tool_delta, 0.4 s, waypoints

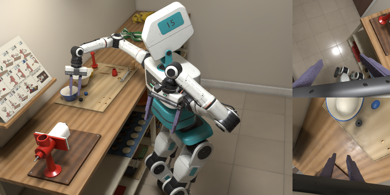R -520 1122 1727, -17 92 -35, 94 26 22, 36. L -4 941 1163, -26 96 -13, -82 -15 56, 128. Base. Camera 1264, -4 56 82, 100 7 0

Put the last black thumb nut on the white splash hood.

R577528493471523464500 L500500500 B500500500
